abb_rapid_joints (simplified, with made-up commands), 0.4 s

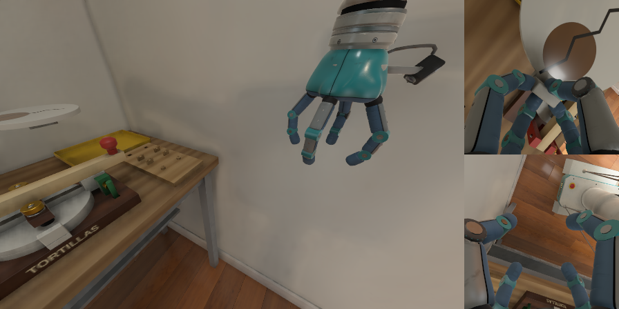R joints 81 33 -71 103 -94 90 117, 403 -60 215, 0 1 -100, -84 54 0, 71, tips 0 -42 123, 41 0 123, 0 42 123, -42 0 123. L joints 68 122 -95 103 -58 47 -36, 315 622 236, 34 -11 -93, 89 -28 36, 7, tips 0 13 122, 18 0 121, 0 -7 122, -20 0 122. Torso joints 563. Base. Head 14 31. Camera 162 23 330, 83 21 -52, 25 -97 0
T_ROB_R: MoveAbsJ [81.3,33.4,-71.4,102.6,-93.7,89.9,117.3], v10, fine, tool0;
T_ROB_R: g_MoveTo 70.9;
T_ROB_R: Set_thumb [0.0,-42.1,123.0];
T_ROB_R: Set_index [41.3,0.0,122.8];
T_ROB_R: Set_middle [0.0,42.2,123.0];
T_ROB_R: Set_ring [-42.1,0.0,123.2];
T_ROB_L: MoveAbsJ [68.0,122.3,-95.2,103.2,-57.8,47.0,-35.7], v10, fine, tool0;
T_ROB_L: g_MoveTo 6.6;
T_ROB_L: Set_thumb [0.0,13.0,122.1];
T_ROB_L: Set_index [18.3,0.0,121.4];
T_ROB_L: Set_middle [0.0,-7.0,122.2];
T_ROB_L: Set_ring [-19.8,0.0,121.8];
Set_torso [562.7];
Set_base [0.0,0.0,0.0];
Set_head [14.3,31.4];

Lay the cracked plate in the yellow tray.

T_ROB_R: MoveAbsJ [81.3,33.5,-71.4,102.6,-93.7,89.9,117.4], v200, fine, tool0;
T_ROB_R: g_MoveTo 70.8;
T_ROB_R: Set_thumb [0.0,-42.0,122.7];
T_ROB_R: Set_index [41.6,0.0,122.8];
T_ROB_R: Set_middle [0.0,42.1,123.0];
T_ROB_R: Set_ring [-42.0,0.0,123.3];
T_ROB_L: MoveAbsJ [68.0,122.7,-95.4,103.5,-57.5,46.5,-36.1], v400, fine, tool0;
T_ROB_L: g_MoveTo 0.0;
T_ROB_L: Set_thumb [0.0,-21.9,88.1];
T_ROB_L: Set_index [-25.7,-1.0,75.4];
T_ROB_L: Set_middle [0.0,34.0,71.2];
T_ROB_L: Set_ring [25.2,-1.0,74.8];
Set_base [12.3,6.6,-12.2];
